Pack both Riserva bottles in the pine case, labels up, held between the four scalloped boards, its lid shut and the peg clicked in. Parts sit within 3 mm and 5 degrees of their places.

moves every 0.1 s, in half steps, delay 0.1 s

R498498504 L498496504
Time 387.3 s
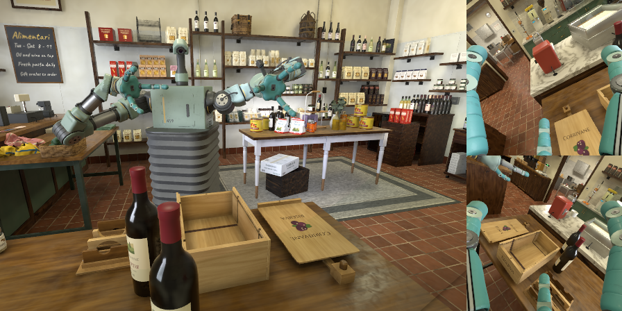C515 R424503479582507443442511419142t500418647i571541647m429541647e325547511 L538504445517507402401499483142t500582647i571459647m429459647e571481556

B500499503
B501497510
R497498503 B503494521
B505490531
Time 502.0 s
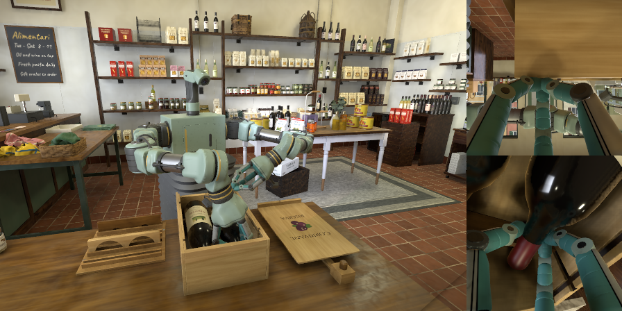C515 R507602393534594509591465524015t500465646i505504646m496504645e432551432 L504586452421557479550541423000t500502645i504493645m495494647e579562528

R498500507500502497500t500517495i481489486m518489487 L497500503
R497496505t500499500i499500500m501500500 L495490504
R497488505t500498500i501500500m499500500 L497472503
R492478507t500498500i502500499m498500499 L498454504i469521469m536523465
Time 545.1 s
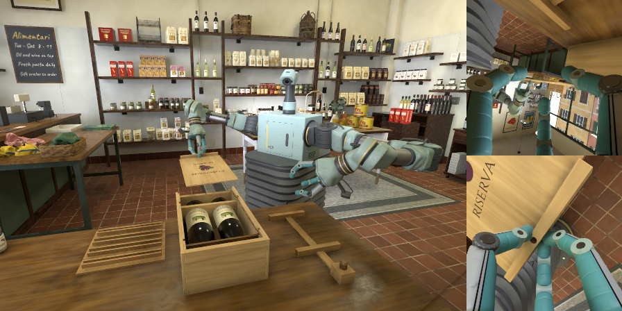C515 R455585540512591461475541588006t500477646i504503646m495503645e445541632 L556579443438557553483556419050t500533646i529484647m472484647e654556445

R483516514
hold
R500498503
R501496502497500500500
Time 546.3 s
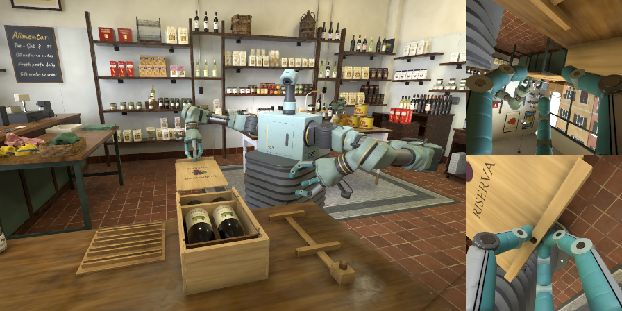C515 R453587541511591461477540589006t500478646i504503646m495503645e445543634 L556579443438557553483556419050t500533646i529484647m472484647e654556445

hold
R502498499496500498500
R503502495494500500500
R505506488493498501500
R508508482493498501500
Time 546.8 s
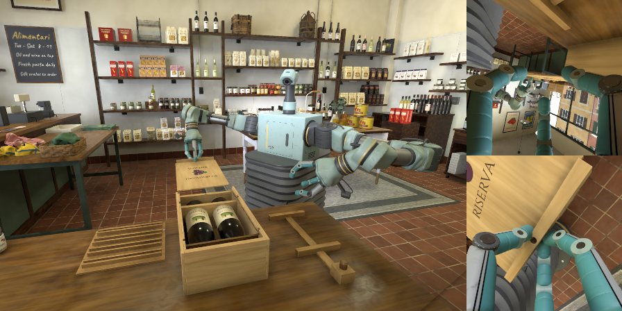C515 R453587540511591460477542588006t500478646i504503646m495503645e445543633 L556579443438557553483556419050t500533646i529484647m472484647e654556445

R507506481493498501500
R505504485
R503500492494500500500
hold
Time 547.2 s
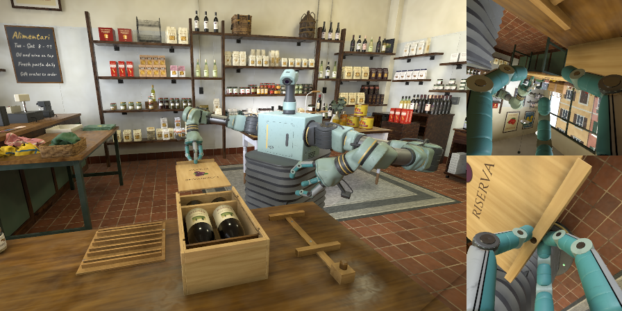C515 R454589537511590458476544587006t500477646i504503646m495503645e444544632 L556579443438557553483556419050t500533646i529484647m472484647e654556445

hold
hold
R502498499
R502498496498500501500
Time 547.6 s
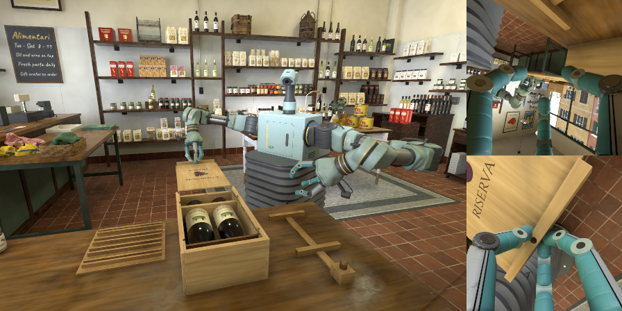C515 R454589536511590457476545586006t500478646i504503646m495503645e444544632 L556579443438557553483556419050t500533646i529484647m472484647e654555445

R505500490
R507502486
R507502483498498501500
R505500485
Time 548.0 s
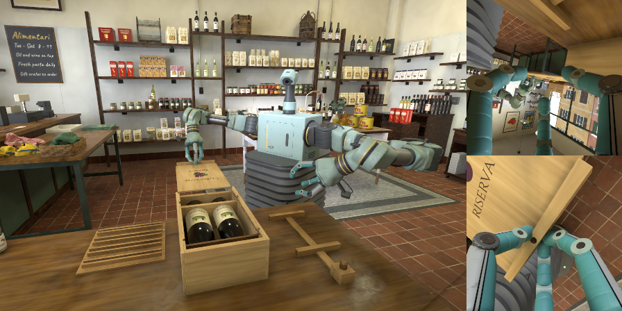C515 R455590534510590457476544586006t500477646i504503646m495503645e443544629 L556579443438557553483556419050t500533646i529484647m472484647e654556445

R504500489501500502500
R503498495503500500500
R505498493
R504496489500500500500
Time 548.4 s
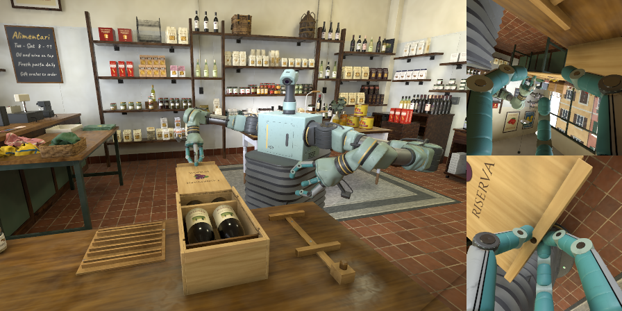C515 R456590532510591459475542587006t500478646i504503646m495503645e442543626 L556579443438557553483556419050t500533646i529484647m472484647e654555445

R505498482
R506496479
R509496476
R507496478
